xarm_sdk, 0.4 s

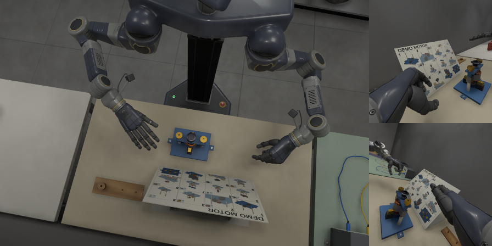R 383 -155 1056, 14 49 -86, 66 60 45, 29, tips 55 104 75, 26 143 97, 5 153 102, -18 145 97, -40 123 85. L 389 280 1012, 5 -62 -78, -89 34 -32, 23, tips 15 -21 124, 15 -73 126, 7 -43 74, -10 -40 66, -21 -39 59. Base. Camera 603 33 2010, -27 -6 -96, -18 98 -1
right.set_servo_cartesian([382.7, -155.4, 1055.8, 152.5, -14.0, 139.5])
right.set_gripper_position(259)
right.move_thumb(55.4, 103.8, 74.7)
right.move_index(26.3, 143.1, 96.7)
right.move_middle(4.6, 153.1, 101.8)
right.move_ring(-17.9, 144.9, 97.4)
right.move_little(-40.0, 123.2, 84.8)
left.set_servo_cartesian([389.2, 280.3, 1011.8, -157.7, -32.0, -123.0])
left.set_gripper_position(200)
left.move_thumb(14.7, -20.8, 124.4)
left.move_index(14.7, -73.5, 125.6)
left.move_middle(6.5, -43.4, 74.0)
left.move_ring(-9.7, -40.1, 66.0)
left.move_little(-21.0, -39.4, 59.1)
base.move(0.0, 0.0, 0.0)

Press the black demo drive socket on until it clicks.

right.set_servo_cartesian([379.9, -177.0, 1062.6, 151.9, -14.8, 140.1])
right.move_thumb(55.3, 104.3, 74.9)
right.move_middle(4.8, 153.9, 101.5)
right.move_ring(-17.9, 145.0, 97.3)
left.set_servo_cartesian([389.7, 280.4, 1011.4, -157.7, -31.9, -123.0])
left.set_gripper_position(199)
left.move_thumb(14.6, -21.0, 124.4)
left.move_index(14.8, -73.4, 125.3)
left.move_middle(6.5, -43.6, 73.5)
left.move_ring(-9.7, -40.1, 66.1)
left.move_little(-21.4, -39.5, 58.4)
